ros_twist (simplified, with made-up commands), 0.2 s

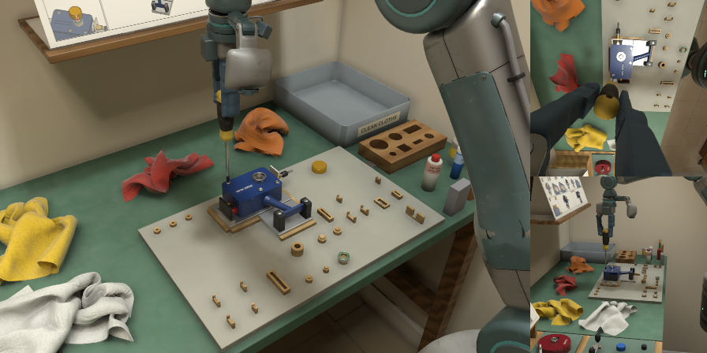R 635 -33 259, -1 4 -100, -93 36 2, 31. Base. Camera 13 436 695, 59 -53 -60, -66 -75 0

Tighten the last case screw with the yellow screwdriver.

twist: {linear: {x: 0.007, y: -0.033, z: -0.001}, angular: {x: 0.00, y: 0.01, z: 2.01}}
gripper: {position: 0.021}
cmd_vel: {linear: {x: 0.000, y: 0.000}, angular: {z: 0.00}}
